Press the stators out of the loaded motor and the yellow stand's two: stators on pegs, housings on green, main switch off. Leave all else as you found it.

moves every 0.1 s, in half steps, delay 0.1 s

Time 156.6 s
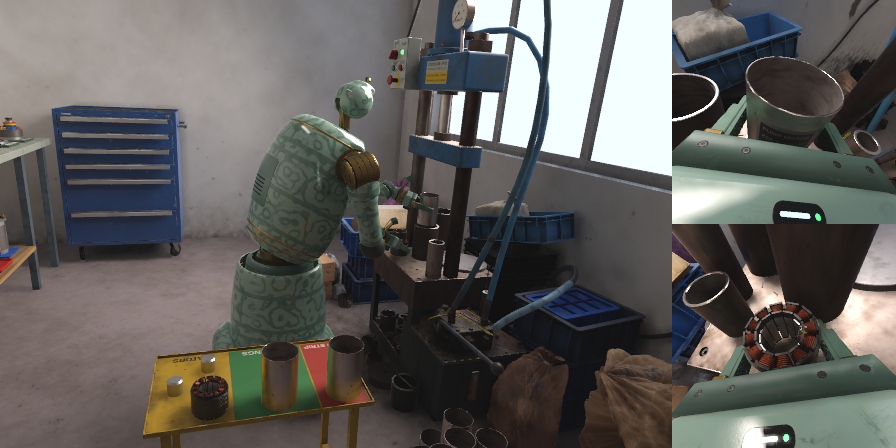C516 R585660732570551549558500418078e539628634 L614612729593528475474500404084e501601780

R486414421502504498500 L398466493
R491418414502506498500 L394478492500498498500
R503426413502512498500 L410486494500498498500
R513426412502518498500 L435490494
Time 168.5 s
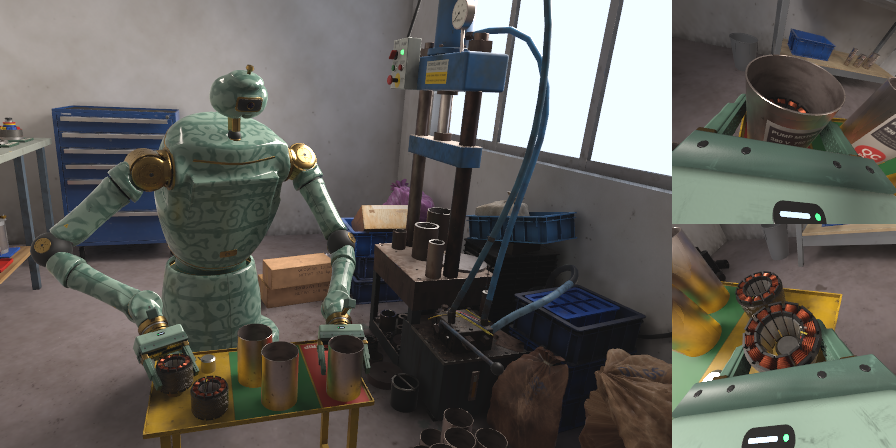C516 R417662480559549436427499432077e320605533 L512654483510528404401500490082e510617605

R497516508 L498498502500500500490
R499508508502500500525 L498498502500500500490
L498498502500500500490
L500494502
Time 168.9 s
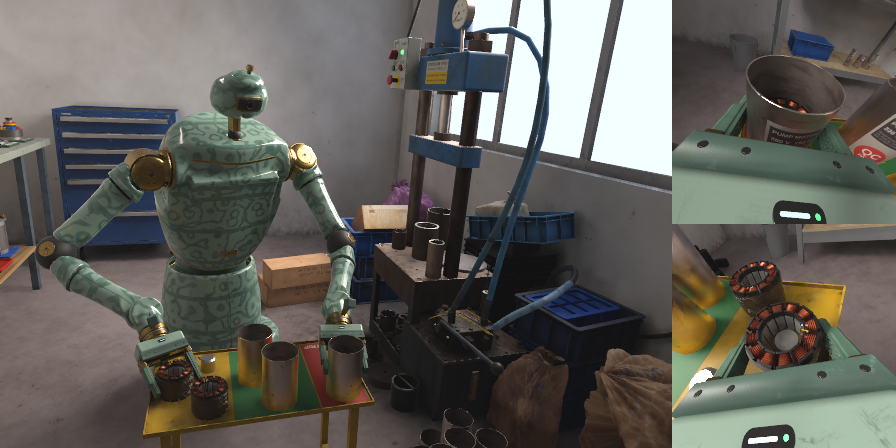C516 R417665480559549436427500432102e322607535 L512654483510527404401500490083e510617605

L500470500
R495498505 L498438502
R484480516 L497396506498502498500
R474458530 L495372521496504499500
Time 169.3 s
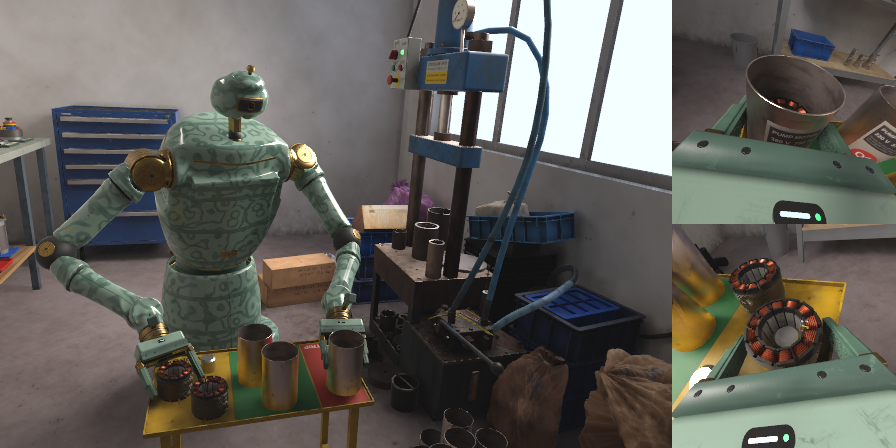C516 R417665481559550436427500432102e322607535 L512648484510529405401500489083e515614606

R472434530500502498500 L490380548496504501500
R482418518498504498500 L485398573496506501500
R512416484497506496500 L483416587496508499500
R542422452497506492500 L484418591496508499500
